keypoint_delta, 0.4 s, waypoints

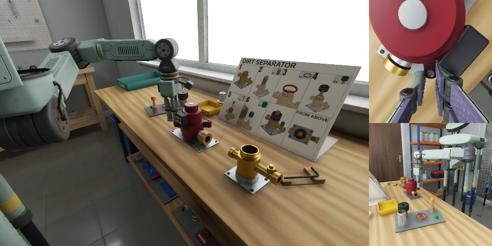R -62 295 653, 0 100 0, -33 0 -94, 14. Base. Camera 390, -3 45 89, 100 7 0

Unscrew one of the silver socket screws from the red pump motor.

R503500504524500484478500514 B500500500
